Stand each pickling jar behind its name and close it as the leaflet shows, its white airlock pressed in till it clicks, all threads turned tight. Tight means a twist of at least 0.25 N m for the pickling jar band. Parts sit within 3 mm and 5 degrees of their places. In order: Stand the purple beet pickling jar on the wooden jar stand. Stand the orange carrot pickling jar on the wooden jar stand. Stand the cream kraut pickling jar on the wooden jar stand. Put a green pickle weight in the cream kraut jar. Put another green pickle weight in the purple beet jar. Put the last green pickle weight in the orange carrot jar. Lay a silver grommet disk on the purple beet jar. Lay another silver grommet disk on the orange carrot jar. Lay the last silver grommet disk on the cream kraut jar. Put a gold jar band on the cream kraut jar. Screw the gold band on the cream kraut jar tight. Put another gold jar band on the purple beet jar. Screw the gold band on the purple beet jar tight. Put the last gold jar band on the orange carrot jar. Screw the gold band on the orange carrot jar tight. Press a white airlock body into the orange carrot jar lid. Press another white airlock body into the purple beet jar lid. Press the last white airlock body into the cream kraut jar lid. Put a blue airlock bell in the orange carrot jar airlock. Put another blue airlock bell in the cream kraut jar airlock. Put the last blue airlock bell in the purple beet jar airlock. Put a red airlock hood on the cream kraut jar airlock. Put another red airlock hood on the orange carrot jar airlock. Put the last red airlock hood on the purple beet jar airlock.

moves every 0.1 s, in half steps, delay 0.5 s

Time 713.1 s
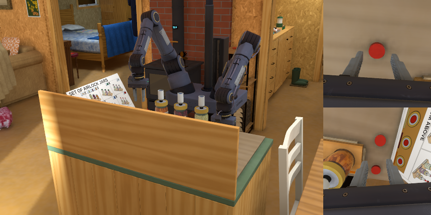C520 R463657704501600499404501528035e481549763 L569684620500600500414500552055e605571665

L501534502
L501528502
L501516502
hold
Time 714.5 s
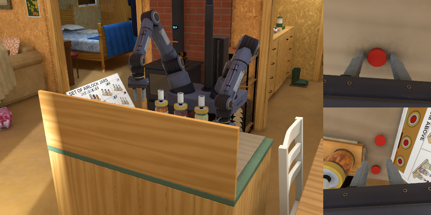C520 R463657704501600499404501528035e481549763 L569692620501600500414501551045e603575662

L485420534
L482412545
L479410549
L478410547
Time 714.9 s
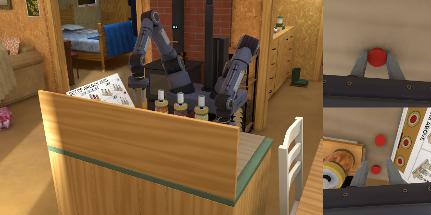C520 R463657704501600499404501528035e481549763 L569691621501600500414501551037e603575662

L478412547
L479410549
L480414553
L475416558
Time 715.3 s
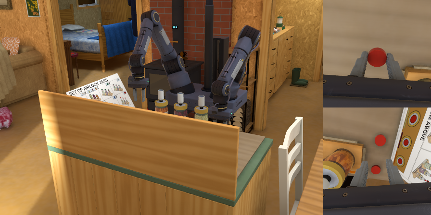C520 R463657704501600499404501528035e481549763 L566674628501600499414501551037e606565670

L473424562
L470428568
L468436576501500502500
L466448582
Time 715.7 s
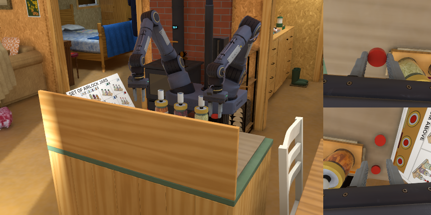C520 R463657704501600499404501528035e481549763 L561655638501600499414501551037e609555682

L464464583
L466484577
L477512552
L491534524
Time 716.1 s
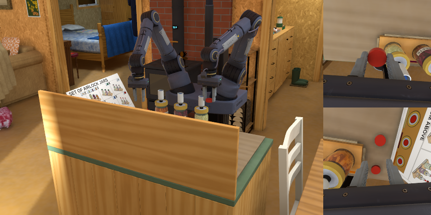C520 R463657704501600499404501528035e481549762 L555639652501600499414501551037e612549694

L500528507
hold
hold
hold
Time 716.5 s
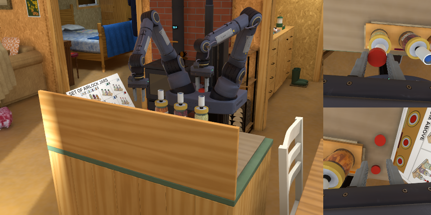C520 R463657704501600499404501528035e481549762 L548633668500600499414500551037e614546700

L501500502502502499500
L503504505510502494500
L505508509521500488500
L505510509524498486500
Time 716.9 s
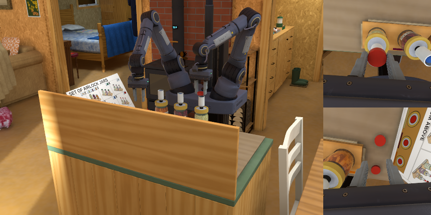C520 R463657704501600499404501528035e481549762 L547638669500600500414500551037e612547699

L504510507521500488500
L505508504514500492500
L504506502
L503504505
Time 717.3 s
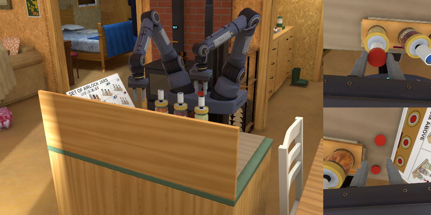C520 R463657704501600499404501528035e481549762 L548638670503600505415500552037e611547698

L504502507
L503502505493500504500
L502504503484500509500
L502506503477500513500
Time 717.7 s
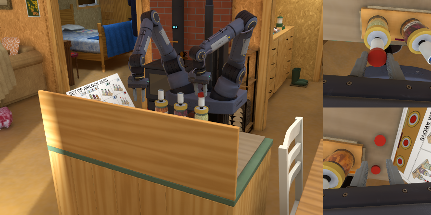C520 R463657704501600499404501528035e481549762 L548640671510598518414500552037e606549692

L501508502474500515500
L501508502481500511500
L501508502
L500506500
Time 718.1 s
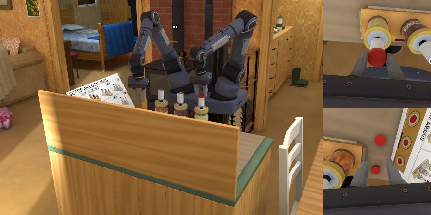C520 R463657704501600499404501528035e481549763 L548641671509598516414500552037e607549692

L501500502500500500500
hold
hold
hold
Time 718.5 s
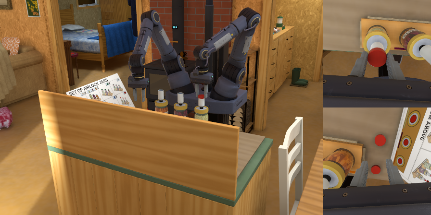C520 R463657704501600499404501528035e481549763 L548643671500600500414500552037e612547698

hold
hold
R501498502500500500519 L503500501500500500518
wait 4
L501498502
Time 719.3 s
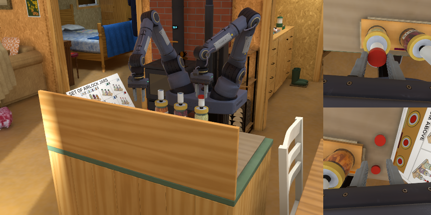C520 R463657704501600499404501528035e481549762 L548643671500600500414500551037e612547698

hold
R499522498500506500500 L504480500
R492556493500516500500 L512452498
R487586489500524500500 L535446485
R485600486501528502500 L564466468
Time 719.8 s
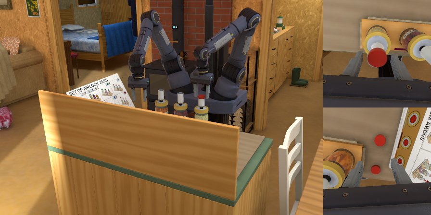C520 R463657704501600500404501528054e481549762 L549643671500600500414500551055e612547698

R489594488501526502500 L586486458
R493574492498520501500 L593496456
R496544498498512501500 L585500463
R498518501 L572500468
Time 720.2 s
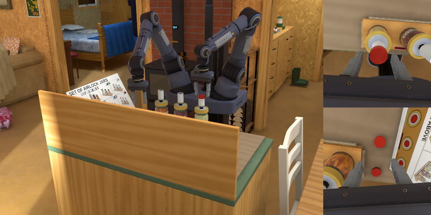C520 R462663703501600500406501533054e480551758 L550639671500600500414500551055e614546701

R498502501500502500500 L548500479
hold
R501498502 L504500500
hold
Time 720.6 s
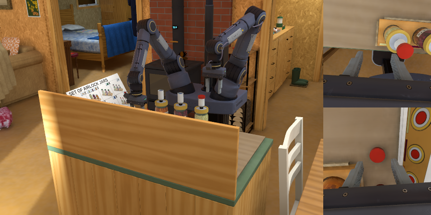C520 R460682700500600500413500549054e476560744 L565634663500600500414500552055e622545708

hold
hold
hold
hold
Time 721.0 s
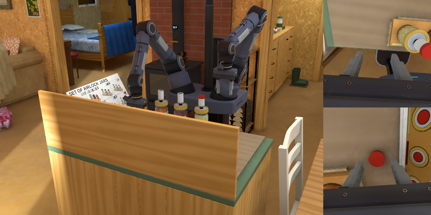C520 R459684700500600500414500552054e476562742 L576635658500600500414500551055e624545711

R503498501
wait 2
R499502503
R501516502
R501530502
R501534502
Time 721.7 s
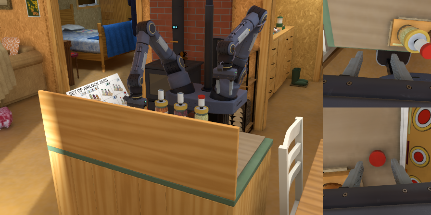C520 R460684700500600500414500552054e476561742 L576635658500600500414500551055e624545711

R500528500
R501516502
hold
hold
hold
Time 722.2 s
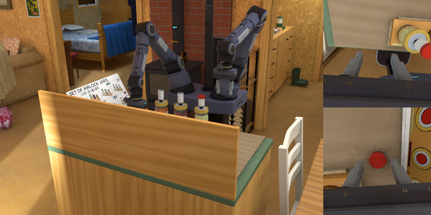C520 R460688700500600500414500552054e475563740 L576635658500600500414500551055e624545711

R500498500498500501460
R500498500498500501460
R501498502500500500460
hold
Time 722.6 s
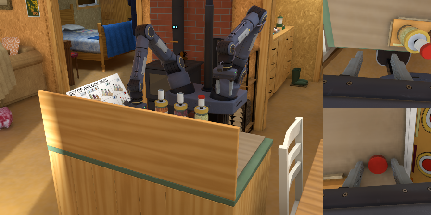C520 R460692700500600500414500552054e474566738 L576635658500600500414500551055e624545711

hold
R501500502500500500460
R501500502500500500490
R501500502500500500490
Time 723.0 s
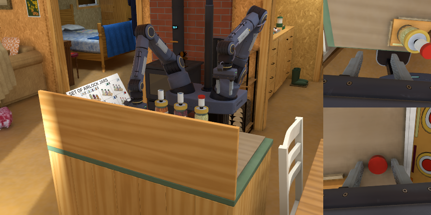C520 R460692700500600500414500552054e474566738 L576635658500600500414500551055e624545711

R501494502500500500490
R501464502
R501426502
R506400503
R514394504
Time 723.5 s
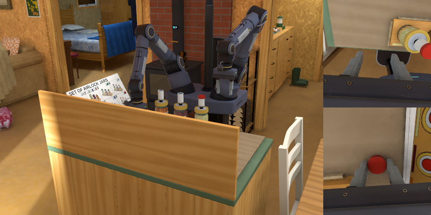C520 R460691700500600500414500552036e474566738 L576635658500600500414500551055e624545711

R523390500
R532390500
R540396502
R548396503
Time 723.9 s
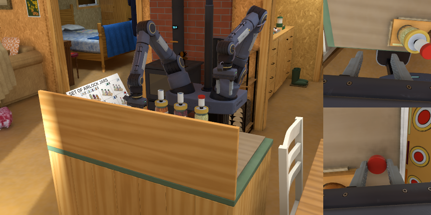C520 R460684700500600500414500552036e476561742 L576635658500600500414500551055e624545711

R555404503
R566410503
R583436503500498500500
R593462505
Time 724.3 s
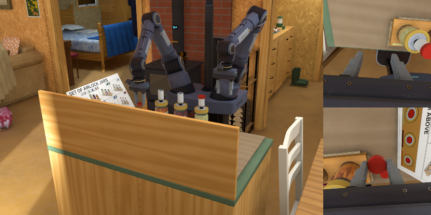C520 R464661700500600500414500552036e483551756 L576635658500600500414500551055e624545711

R581492504
R556512505
R530514504
hold
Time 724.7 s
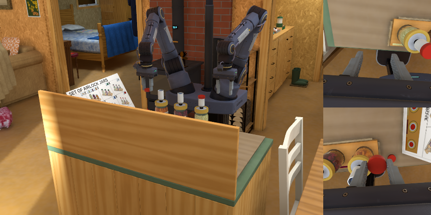C520 R478639700500600499414500552036e489545769 L576635658500600500414500551055e624545711

hold
hold
hold
R499500503502500499500
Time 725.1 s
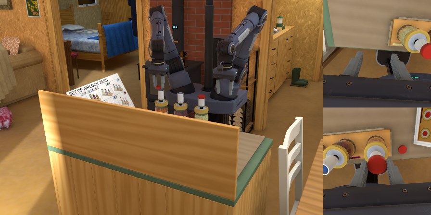C520 R493638701499600500414500551036e492544771 L576635658500600500414500551055e624545711

R503504505512500493500
R505508509523500487500
R504508507524500486500
R501508506519500489500
R501506506512500493500
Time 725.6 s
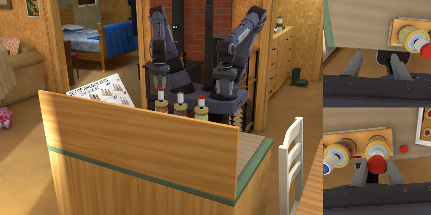C520 R493638701500600500414500551036e492544771 L576635658500600500414500551055e624545711

R500506504
R503504505
R504504507497500502500
R503502505490500506500
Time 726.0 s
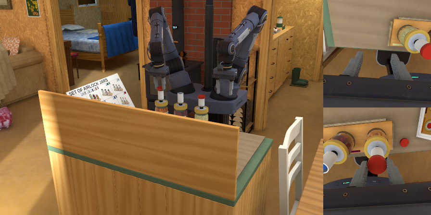C520 R494639702507599513414500551036e492545764 L576635658500600500414500551055e624545711

R500504504483500510500
R500506504477500513500
R501508502476500514500
R501508502483500510500
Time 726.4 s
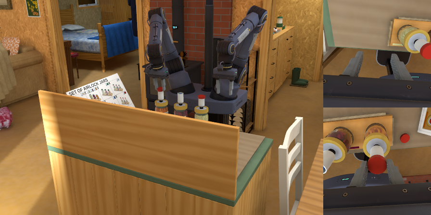C520 R494641702510598518414500551036e491546761 L576635658500600500414500551055e624545711

R500508500
R498506501
R501500502
hold
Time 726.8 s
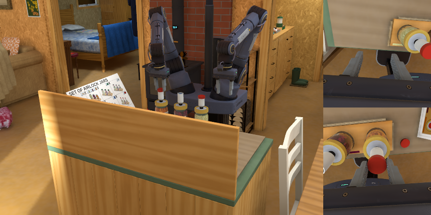C520 R494642703504600507414500551036e492544767 L576635658500600500414500551055e624545711

hold
hold
hold
hold
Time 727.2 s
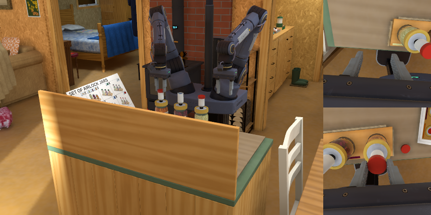C520 R494643703500600499414500551036e493544770 L576635658500600500414500551055e624545711

R499500503500500500518
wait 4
R501498502
R501496502
R497474506500498500500
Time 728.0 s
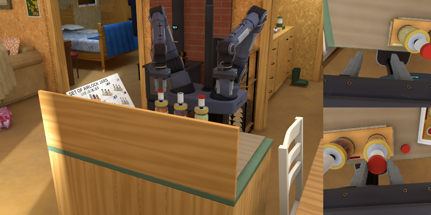C520 R494643703499600499414500551036e493544770 L576635658500600500414500551055e624545711

R491450512498494501500
R476452527497484502500
R462472542493472504500
R455490551492466502500
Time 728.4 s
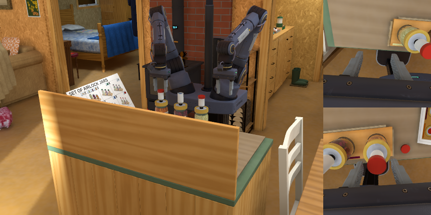C520 R494643703499600500414500551054e492544770 L576635658500600500414500551055e624545711

R454500552492464502500
R454508549492466502500
R453512550490464503500
R459522549490464503500
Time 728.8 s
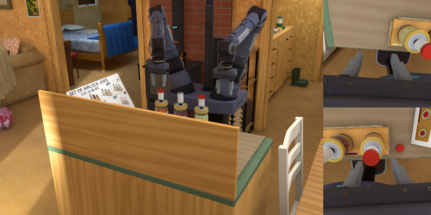C520 R491635706499600498410500544054e492543777 L576635658500600500414500551055e624545711

R465534543491464500500
R473550534491464500500
R481558523491464500500
R491564512491466500500
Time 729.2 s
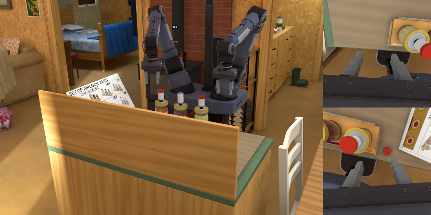C520 R482636715498600492403500522054e490544791 L576635658500600500414500551055e624545711

R497566506490466499500
R500568504492464498500
R501568502492464498500
R504566500491466496500
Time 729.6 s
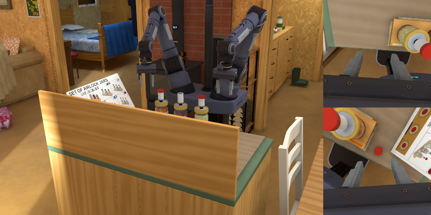C520 R474645725501599483400500493054e491545798 L576635658500600500414500551055e624545711

R504566500491464496500
R505568501491464496500
R505566501491464496500
R504562502491468496500
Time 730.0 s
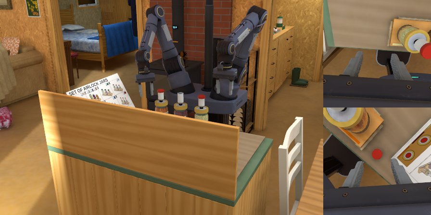C520 R473657726507598479404500470054e488545790 L576635658500600500414500551055e624545711

R504556502493470495500
R503532501496482498500
R503512501497492499500
hold
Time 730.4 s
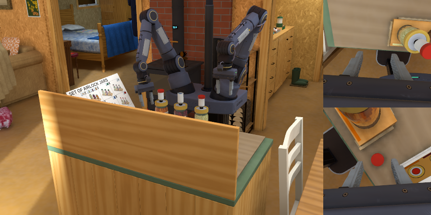C520 R474674725517596476417501445054e479548776 L576635658500600500414500551055e624545711

hold
R501514502
R501530502
R501534502
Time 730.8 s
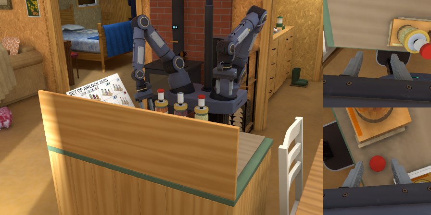C520 R474683725524594476427500431054e466556770 L576635658500600500414500551055e624545711

R501528502
R501516502
hold
hold
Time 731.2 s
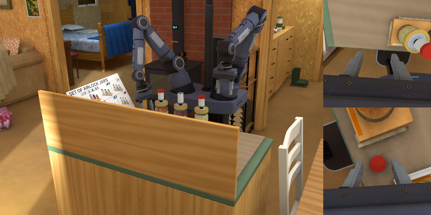C520 R474686725524594475428500431054e465557770 L576635658500600500414500551055e624545711

hold
R501500502502500499460
R501500502502500499460
R501498502500500500460
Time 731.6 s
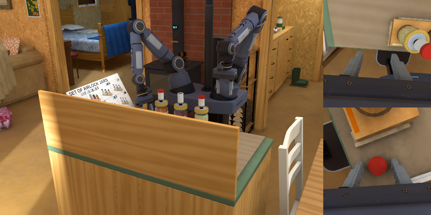C520 R474691725524594475428500431054e460562767 L576635658500600500414500551055e624545711

R501498502
R501498502500500500460
R501500502500500500490
R501482502501500502490
R501450502500500500490
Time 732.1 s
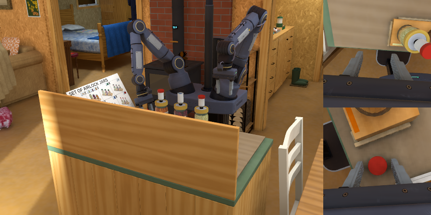C520 R474691725524594476428501431050e460562767 L576635658500600500414500551055e624545711

R503420501
R501404502500500500500
R501394502
R501392502
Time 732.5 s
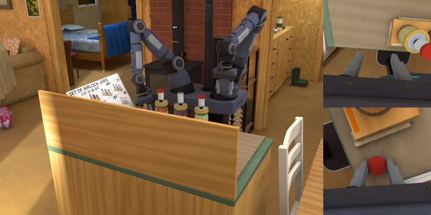C520 R474690725524594476428501431036e460562767 L576635658500600500414500551055e624545711

R501392502
R501394502
R507394496
R518396487
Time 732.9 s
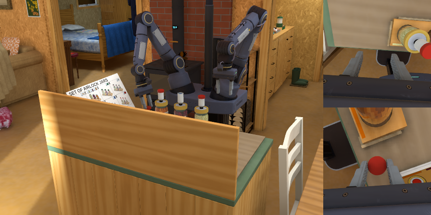C520 R474673725523594476428500431036e472552775 L576635658500600500414500551055e624545711

R535412473
R556434457
R570456441500498500500
R579478436
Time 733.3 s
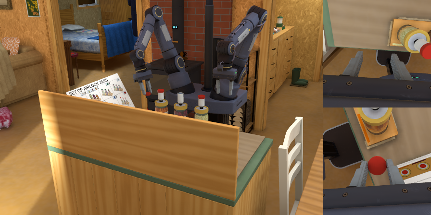C520 R474654726523594476428500431036e486545791 L576635658500600500414500551055e624545711

R584492433
R582500434
R584504433
R583506436
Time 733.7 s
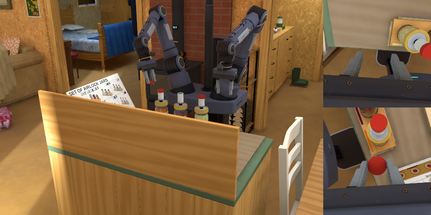C520 R483634718523594476428500431036e492545800 L576635658500600500414500551055e624545711

R583506436
R580506438e509500423
R567510448
R550516462
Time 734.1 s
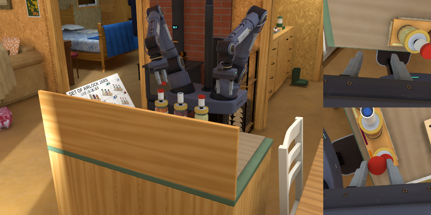C520 R498633706523594477428500430036e488545791 L576635658500600500414500551055e624545711

R529518479
R512508493
R503500501
hold
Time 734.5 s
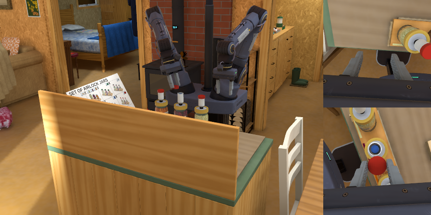C520 R515634692524594477428501430036e487545775 L576635658500600500414500551055e624545711

hold
R499502503506500506500
R498506501515500514500
R500508500521500520500
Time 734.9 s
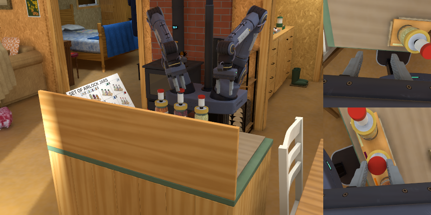C520 R522637686524594476428500430036e489545767 L576635658500600500414500551055e624545711

R500508500518500520500
R499508503512500514500
R499508503
R499506505
